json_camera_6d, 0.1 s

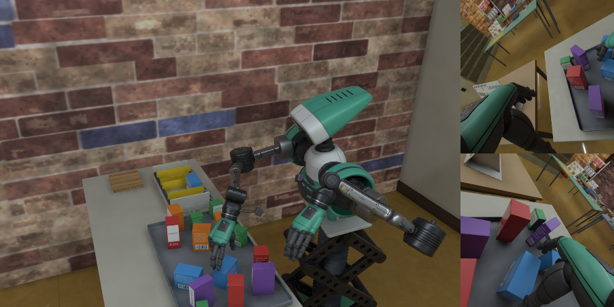R -19 365 1488, 0 90 44, -49 39 -78, 96, tips 15 -12 123, 23 106 124, 6 105 125, -10 41 66, -21 39 59. L 215 282 1297, 2 90 43, 74 -30 60, 96, tips 15 12 123, 21 -106 124, 4 -106 125, -13 -107 122, -28 -104 102. Base. Camera 1914, 0 -90 -44
{"right": {"position": [-0.019, 0.365, 1.488], "rotation": [0.872, 0.216, -0.440, -0.490, 0.386, -0.781], "gripper": 0.096, "thumb": [0.015, -0.012, 0.123], "index": [0.023, 0.106, 0.124], "middle": [0.006, 0.105, 0.125], "ring": [-0.010, 0.041, 0.066], "little": [-0.021, 0.039, 0.059]}, "left": {"position": [0.215, 0.282, 1.297], "rotation": [-0.670, -0.312, 0.674, 0.742, -0.301, 0.599], "gripper": 0.096, "thumb": [0.015, 0.012, 0.123], "index": [0.021, -0.106, 0.124], "middle": [0.004, -0.106, 0.125], "ring": [-0.013, -0.107, 0.122], "little": [-0.028, -0.104, 0.102]}, "base": [0.000, 0.000, 0.000]}

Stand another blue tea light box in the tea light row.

{"right": {"position": [-0.018, 0.369, 1.490], "rotation": [0.871, 0.217, -0.442, -0.492, 0.386, -0.780], "gripper": 0.096, "thumb": [0.015, -0.012, 0.123], "index": [0.023, 0.106, 0.124], "middle": [0.006, 0.105, 0.125], "ring": [-0.010, 0.041, 0.065], "little": [-0.021, 0.039, 0.059]}, "left": {"position": [0.215, 0.282, 1.297], "rotation": [-0.670, -0.311, 0.674, 0.742, -0.301, 0.599], "gripper": 0.096, "thumb": [0.015, 0.012, 0.123], "index": [0.021, -0.106, 0.124], "middle": [0.004, -0.106, 0.125], "ring": [-0.013, -0.107, 0.122], "little": [-0.028, -0.104, 0.102]}, "base": [0.000, 0.000, 0.000]}
